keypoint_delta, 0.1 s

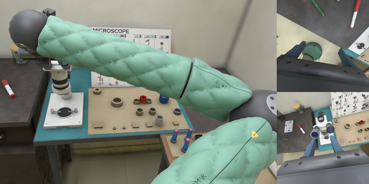R -235 349 603, -13 72 68, 98 1 17, 48. L -581 425 594, 0 100 0, 90 0 44, 110. Camera 680, 6 59 81, 100 -10 0

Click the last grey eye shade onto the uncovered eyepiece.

R546516509503512487503512486 L501500500499500499499499499
